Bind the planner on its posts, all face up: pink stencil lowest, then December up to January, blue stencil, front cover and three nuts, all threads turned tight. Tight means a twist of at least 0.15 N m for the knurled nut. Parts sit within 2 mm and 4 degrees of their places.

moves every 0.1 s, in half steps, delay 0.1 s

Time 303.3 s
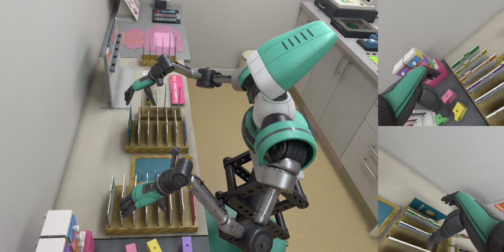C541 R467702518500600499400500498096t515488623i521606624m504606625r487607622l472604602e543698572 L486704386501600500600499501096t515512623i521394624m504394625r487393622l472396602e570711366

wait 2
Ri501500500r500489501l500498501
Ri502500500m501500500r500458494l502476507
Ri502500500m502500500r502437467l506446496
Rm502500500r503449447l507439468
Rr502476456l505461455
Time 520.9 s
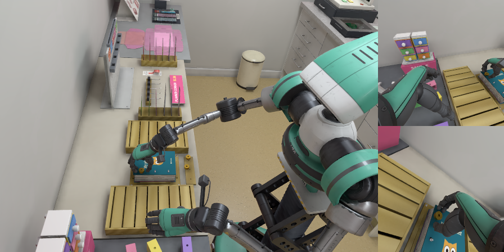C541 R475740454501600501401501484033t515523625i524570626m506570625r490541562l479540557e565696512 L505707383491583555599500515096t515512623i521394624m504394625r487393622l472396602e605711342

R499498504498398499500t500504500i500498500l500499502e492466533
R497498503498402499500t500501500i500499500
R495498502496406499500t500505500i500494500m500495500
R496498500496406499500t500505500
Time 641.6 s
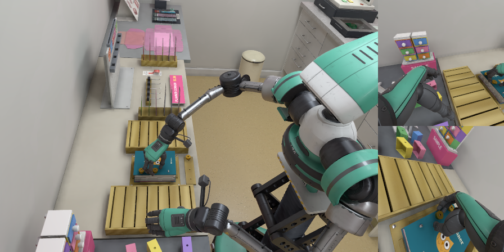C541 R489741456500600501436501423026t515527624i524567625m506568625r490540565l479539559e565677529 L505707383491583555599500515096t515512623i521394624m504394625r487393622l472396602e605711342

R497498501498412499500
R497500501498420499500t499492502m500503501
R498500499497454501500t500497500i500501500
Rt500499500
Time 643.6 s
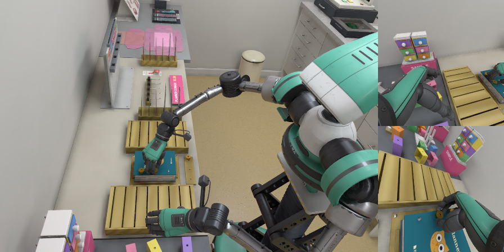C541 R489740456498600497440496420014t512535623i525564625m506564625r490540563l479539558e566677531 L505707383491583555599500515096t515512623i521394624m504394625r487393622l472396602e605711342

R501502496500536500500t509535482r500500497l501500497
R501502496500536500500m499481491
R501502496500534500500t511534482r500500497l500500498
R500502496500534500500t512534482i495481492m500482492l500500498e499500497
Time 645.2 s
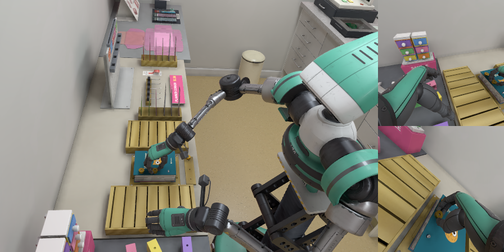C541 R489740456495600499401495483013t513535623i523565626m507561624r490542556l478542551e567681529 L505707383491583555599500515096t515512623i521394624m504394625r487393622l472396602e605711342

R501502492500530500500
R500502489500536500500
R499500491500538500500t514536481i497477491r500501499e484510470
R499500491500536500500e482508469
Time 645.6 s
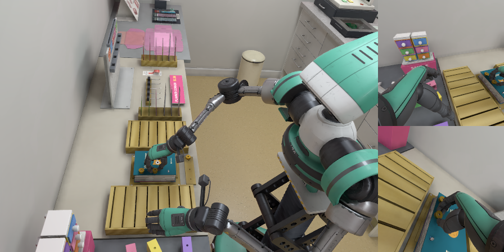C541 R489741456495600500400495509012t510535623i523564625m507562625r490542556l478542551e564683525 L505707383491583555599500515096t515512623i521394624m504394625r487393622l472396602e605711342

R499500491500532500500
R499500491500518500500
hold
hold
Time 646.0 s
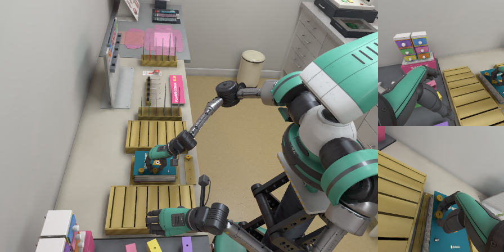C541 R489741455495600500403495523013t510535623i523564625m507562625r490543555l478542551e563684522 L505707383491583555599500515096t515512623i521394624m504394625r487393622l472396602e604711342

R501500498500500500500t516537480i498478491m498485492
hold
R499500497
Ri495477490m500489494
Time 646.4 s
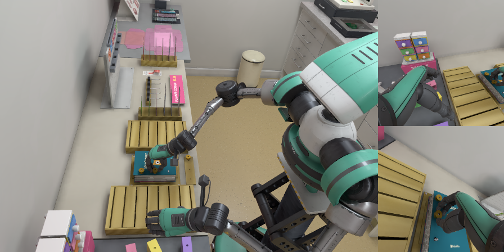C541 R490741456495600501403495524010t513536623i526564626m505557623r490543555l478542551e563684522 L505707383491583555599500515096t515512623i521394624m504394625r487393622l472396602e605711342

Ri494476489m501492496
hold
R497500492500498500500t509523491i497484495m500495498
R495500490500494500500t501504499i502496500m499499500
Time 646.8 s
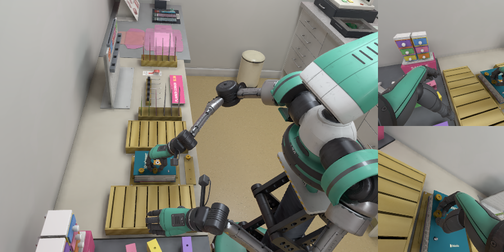C541 R490741456495600501403495523011t514536623i523566626m505557622r490543555l478542551e563684522 L505707383491583555599500515096t515512623i521394624m504394625r487393622l472396602e605711342

R494500487499488497500t499499500i502500500m499501500
R495500492498484493500t500499500i501501500m500502500
R495500496499470491500t500499500i500502500m500503500
R495498496500438494500t500499499i500502499m500504500
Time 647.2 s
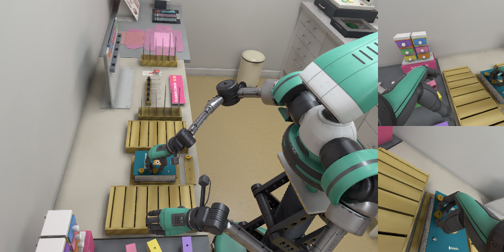C541 R489741456499600500401499514014t513533624i526566626m504558622r490543555l478542551e563684523 L505707383491583555599500515096t515512623i521394624m504394625r487393622l472396602e605711342

R500498496499414497500t501492500i500507500m501509501r500498502l500499502
R502498501498406499500t502491500i499508500m501512502r500499503l500499503
R501498503498408499500t502493500i499503500m502510502r500498507l501497504e502460524
R499498504498414499500t501498501i499499500m502503502l501498505
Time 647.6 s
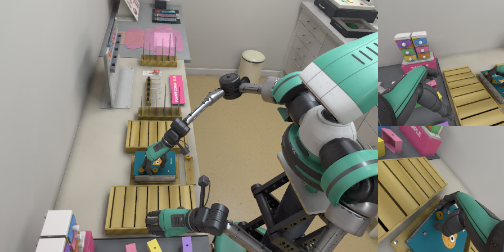C541 R489741455501600500416501446034t514524624i525573626m505571625r490541559l478540553e566677531 L505707383491583555599500515096t515512623i521394624m504394625r487393622l472396602e605711342

R497498503498420499500t501501501i499496500m501497501l500500503
R497500501498422499500i499496500m500496500r500500502l500500503
R497500501498420499500r500500502
R499500502497430501500r500500502l501499503
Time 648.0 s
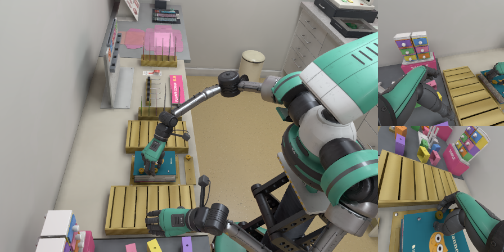C541 R489740456501600500460501408029t515524625i524569625m506569625r490540564l478539558e563677527 L505707383491583555599500515096t515512623i521394624m504394625r487393622l472396602e604711342

R500500500497462501500r500500502l501500502
R502500501500488500500
R502500501t499501499r500500501e496492499
hold
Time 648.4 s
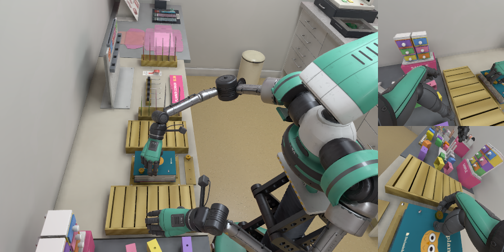C541 R489740456501600500477500403029t515525625i523568625m506569625r490540566l479539560e561677524 L505707383491583555599500515096t515512623i521394624m504394625r487393622l472396602e605711342

hold
hold
R500500500497502501500t500503500i500495500m500495500
R502500501495506502500
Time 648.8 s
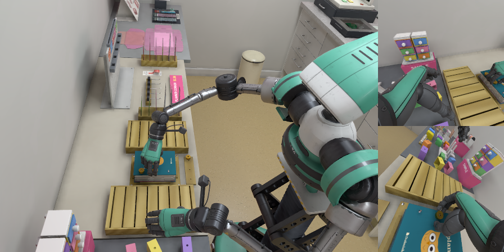C541 R489741456500600499476499403027t515526624i523567625m506568625r490540566l479539560e561677524 L505707383492583555599500515096t515512623i521394624m504394625r487393622l472396602e605711342

R504500501493510502500i500495500m500495500
R504502501496514500500t500503501i500500499m501500500
R502504501500520500500t500503501i500501500
R502504501500528500500t501504500m500500499
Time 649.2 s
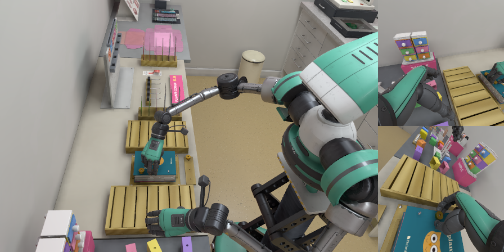C541 R489740456499600496468496405022t514529624i524565625m506566626r490540566l479539560e563677527 L505707383491583555599500515096t515512623i521394624m504394625r487393622l472396602e605711342

R503504499500532500500t501506500
R503506499500534500500t502506500
R503504499500534500500t502505500
R503506499500536500500t503511496i499493498m500495498r500500499l500500499
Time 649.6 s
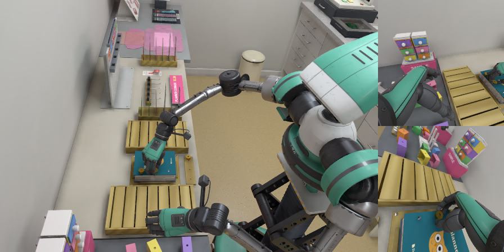C541 R489740456498600497444496417019t513533625i524566626m506566625r490540566l479539560e566675531 L505707383491583555599500515096t515512623i521394624m504394625r487393622l472396602e605711342

R501506496500536500500t505525490i498485495m499487495r500500497l500500497
R501506496500534500500t507537481i497479492m499481491
R501504496500534500500t508537481i497479492m499482492r500500497
R501504496500536500500t510536481m500483492r500500497l501501498
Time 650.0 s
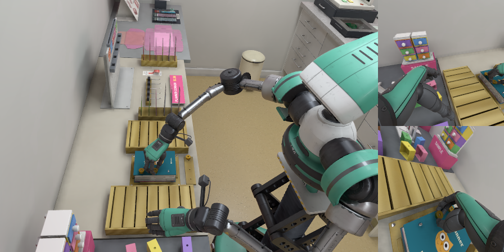C541 R489740456497600497425496434013t510536623i524564625m505563624r490540563l479539557e567675532 L505707383491583555599500515096t515512623i521394624m504394625r487393622l472396602e605711342

R501502496499536502500l501501498e500500500
R501502496499534502500r500500497l501501498
R501502496500534500500t514535482l500500498
R500502496500536500500t516535482m499482492r500501497l500500498
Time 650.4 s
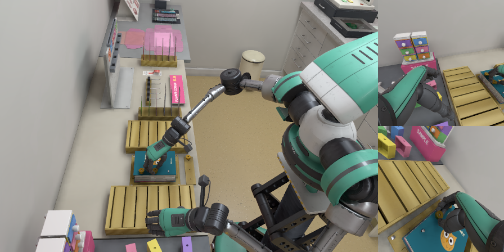C541 R489741455496600498410496456011t507537623i525562625m506564624r490540560l479540554e567676532 L505707383491583555599500515096t515512623i521394624m504394625r487393622l472396602e605711342

R500502496500536500500
R500500496500536500500t517535481r500501498l500501498
R500500496500530500500
R500500496500518500500t518536481r500501498
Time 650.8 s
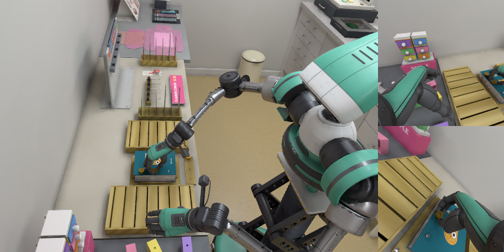C541 R489741455496600498402496479011t507537623i525562625m506563624r490541557l478541552e566678530 L505707383491583555599500515096t515512623i521394624m504394625r487393622l472396602e605711342

R499500497
hold
Rt519536480i495481492r499501499l500501499
R499500497500498500500t513523491i497488496m499489496r500501500
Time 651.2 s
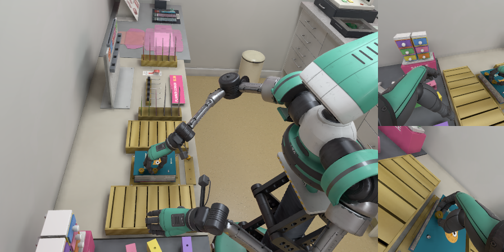C541 R489741455496600499402496482012t508536623i525562625m506563624r490542556l478541551e566679529 L505707383491583555599500515096t515512623i521394624m504394625r487393622l472396602e605711342

R500502496500494500500t502504499i500498499m500498499r500500501l500500501
R499502497501490498500t499500500i501500500m500501500r500499500l500499501
R496500499502486494500t499499500i500501500m500502500
R496500499503474493500t500499500i500502500m500502500
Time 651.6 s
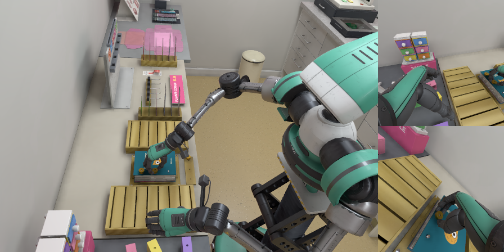C541 R489740455498600499403497475016t507533624i526564625m506565625r490542556l478541552e565678529 L505707383491583555599500515096t515512623i521394624m504394625r487393622l472396602e605711342

R498500499502448494500t500499499i500503500m500503500e496476509
R499498502500426496500t501498499r500500501l501500501
R499498504499422497500t504492500i499505500m500505500r500499502l500500502e494472504
R497498503497426501500t506492501m500503500r500499505l500500503
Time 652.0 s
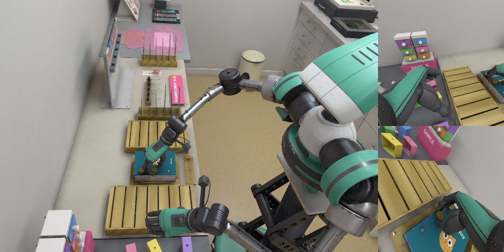C541 R489741455501600500426501433023t509530623i526567625m506568625r490541557l478541553e564673531 L505707383491583555599500515096t515512623i521394624m504394625r487393622l472396602e604711342

R497498503497426501500t506495501i498502500m500503500l500500503
R499500502500422500500m500499501l501498505
R498498499500420500500m500498501r500501504
R501498498497444501500i500499500
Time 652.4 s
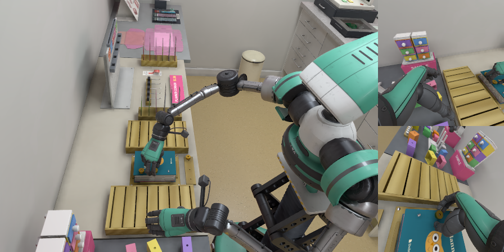C541 R488740456501600501474501404030t514525624i524569625m506570626r490540562l478539558e560675524 L505707383491583555599500515096t515512623i521394624m504394625r487393622l472396602e605711342

R501500498m500499500r500501503l501500502
R502500501500496500500r500500502
hold
Rm500498500r500499501
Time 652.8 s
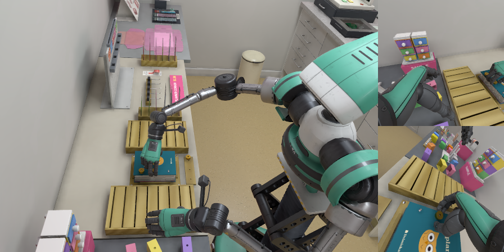C541 R489741456500600500483500401029t514525624i524568625m506569626r490541565l479539560e560676523 L505707383491583555599500515096t515512623i521394624m504394625r487393622l472396602e605711342

R501500503497502501500t501504501i500497501m500494500r500499501
R502500505493508502500
R502500505493512502500t501504500i500495500m500494499
R504504501497516501500t500506500i500493500m500500499
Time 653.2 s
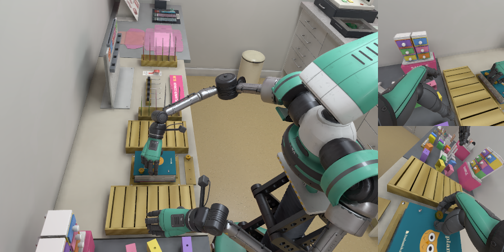C541 R489740456499600496479496402023t515527625i524566626m506566626r490540566l479539560e561676525 L505707383491583555599500515096t515512623i521394624m504394625r487393622l472396602e605711342

R504504501500516500500t500506500i500498500
R504504501500514500500m500500499
R502504501498514499500t501507500i499500499
R502504501498514499500t501507499
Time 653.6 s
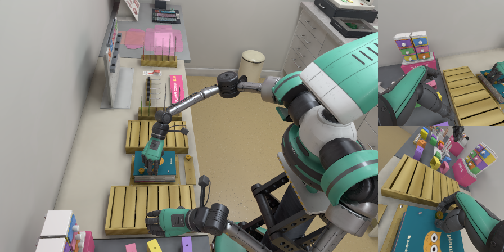C541 R489740456499600496468496405019t514532625i524565626m506567626r490540566l479539560e563676528 L505707383491583555599500515096t515512623i521394624m504394625r487393622l472396602e605711342

R502504501500512500500t501507499
R500504500500512500500t502507498i500495499m500496499e502490507
R500504500500514500500t504521492i498486496m499488495r500500498l500500498
R500504500500514500500t506535483i497480493m499481492r500500497
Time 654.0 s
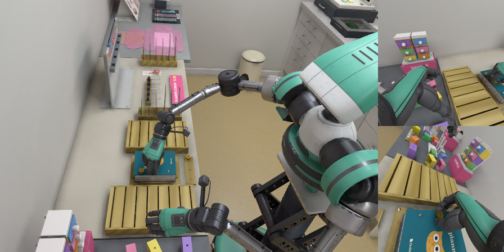C541 R489740456499600496459496409016t513535625i524564626m506567626r490540566l479539559e564674529 L505707383491583555599500515096t515512623i521394624m504394625r487393622l472396602e605711342

R500504500500512500500t508540478i496478491m499479490r500500497l501500497
R500502500500512500500r500500497
R500502500500514500500r500500497l501500497
R498502499500514500500r500500497
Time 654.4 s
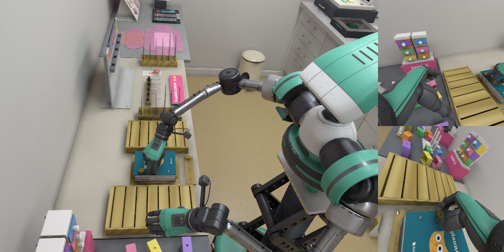C541 R490740456498600496451496413013t510536624i523563625m506566625r490540562l479539556e564674531 L505707383491583555599500515096t515512623i521394624m504394625r487393622l472396602e605711342

R498502499500522500500m499479490r500500497l500500498
R498502499500534500500t512539479r500500497l500500498
R498502499499538502500
R498502499499538502500t514538479m502480491r500501498l500501498
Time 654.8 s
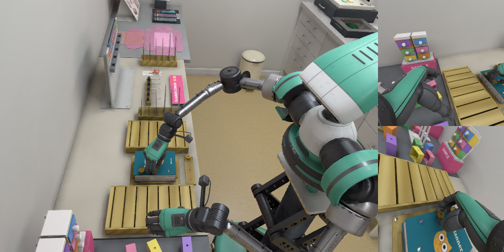C541 R490740456498600496434496425012t508537623i524562625m503565625r490540559l479539553e566672532 L505707383491583555599500515096t515512623i521394624m504394625r487393622l472396602e605711342

R496502499500540500500
R496502499500540500500
R498502499502540501500t516538479r499501499l500501499
R498502499502540501500
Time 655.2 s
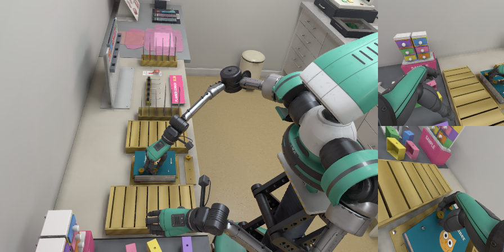C541 R490740455497600497415496447012t507537623i524562625m506566625r490541557l479541552e566673533 L505707383491583555599500515096t515512623i521394624m504394625r487393622l472396602e605711342

R497502501500540500500
R497502501500540500500t518539479i496480492m499479490r500502499l500501499
R496502499500540500500
R496502499500538500500e487506482
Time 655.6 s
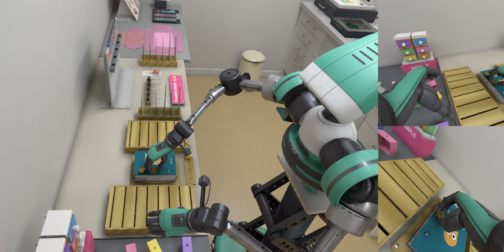C541 R490740455496600498404496474011t507537623i525561625m506566625r490543556l478542551e565676531 L505707383491583555599500515096t515512623i521394624m504394625r487393622l472396602e605711342

R496502500502526501500t519539478
R497502501502512501500
Rt520539478
hold
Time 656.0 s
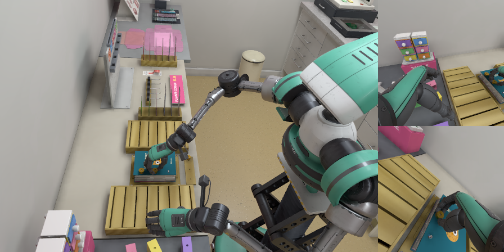C541 R490740455495600499401495485011t508537623i526561625m506566625r490543556l478542551e564676529 L505707383491583555599500515096t515512623i521394624m504394625r487393622l472396602e604711342

R500500500500500500500t521539477i494480491m499479489
hold
hold
Rt495521487i499486494m499483492
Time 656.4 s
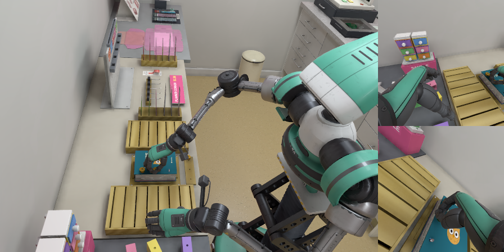C541 R489740454495600499401495484000t528555617i520556623m506559622r490543556l478542551e564676529 L505707383491583555599500515096t515512623i521394624m504394625r487393622l472396602e605711342

Rt491511494m499488495
hold
Rt491510494
Rt491510493i499486495m500487494
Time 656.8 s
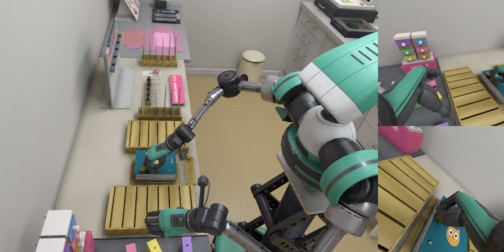C541 R489740454495600499401495485000t530562613i520555623m505558622r490543556l478542551e564676529 L505707383492583555599500515096t515512623i521394624m504394625r487393622l472396602e604711342

Rt494509493i499487496
R507504505501496498500t492500498i500492498m500493496r500499502l500499501
R508506507501492498500t492478507i502504501m501503500r500499504l501498505
R508504507501492498500t490464510i502514503m501510502r500497507l501499506
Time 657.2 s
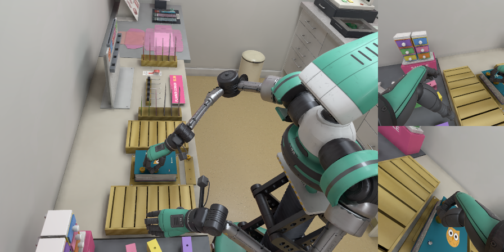C541 R488740454495600498402495482000t529558613i519556624m506559623r490542558l478541552e564676529 L504707383492583555599500515096t515512623i521394624m504394625r487393622l472396602e605711342

R509502505501492498500t491466509i502516503m501511502r500498508l501498507
R506498507t490471507i503512502m500508502r500499505
R503498508t489477504i502504500m500503501r500500502
R501474503501496498500t494493502i502499500r500500501l500500501
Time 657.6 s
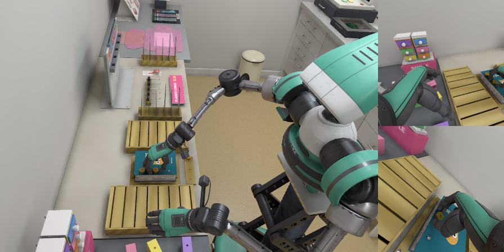C541 R490740455496600498402496479033t517522623i522572627m506570625r490540565l479539559e565675530 L505707383492583555599500515096t515512623i521394624m504394625r487393622l472396602e605711342

R508460507501492498500t498501501i501498499m500499500
R526466523501482496500
R545482540502472494500t500504500
R561492559502476494500i500499500
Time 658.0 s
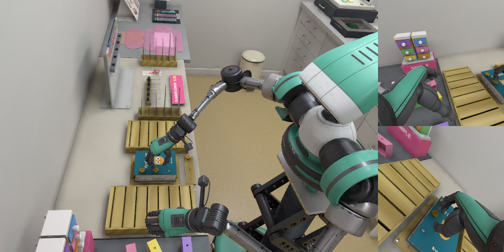C541 R495733460498600500406498466031t515523624i523569626m506569625r490540566l479539559e569671537 L505707383492583555599500515096t515512623i521394624m504394625r487393622l472396602e604711342

R572498570500484496500
R576504571499490497500
R576510571
R576526571
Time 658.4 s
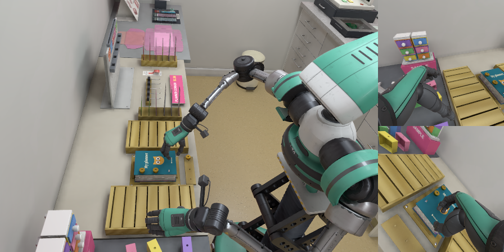C541 R511734475499600499409499458030t515524624i523569626m506569625r490540566l479539560e586665550 L505707383492583555599500515096t515512623i521394624m504394625r487393622l472396602e604711342

R573542568
R560550557
R544550542
R526542523
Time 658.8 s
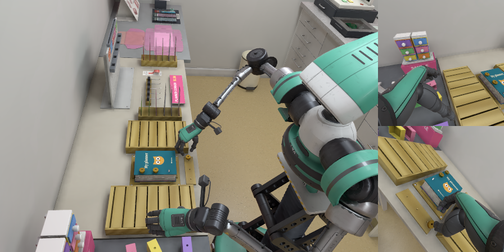C541 R523743487500600499409499458030t515524624i523569626m506569625r490540566l479539560e597660555 L505707383491583555599500515096t515512623i521394624m504394625r487393622l472396602e605711342

R510528508
R502514501
hold
hold
